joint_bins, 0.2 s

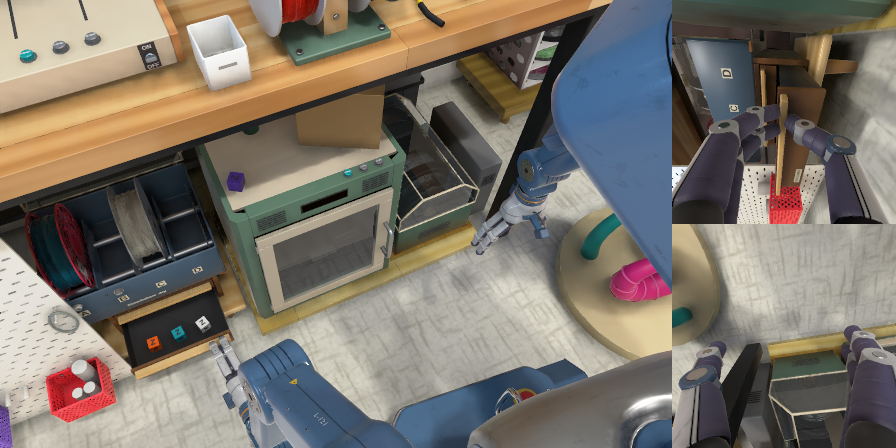R joints 121 0 93 0 -27 -90, 545 -225 283, 0 0 -100, 0 100 0, 126, tips 0 -75 146, 12 74 147, -12 74 147. L joints 62 18 66 -2 91 9, 553 432 147, 97 25 -6, -6 -1 -100, 2, tips 0 8 145, 12 -10 146, -12 -10 146. Torso joints 192. Camera 83 313 1248, 53 -17 -83, -31 -95 -1

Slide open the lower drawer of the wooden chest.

128 128 128 128 128 128 255 128 128 128 128 128 128 128 128 128 127 129 135 128 136 128 0 128 128 128 128 128 128 128 128 128 128
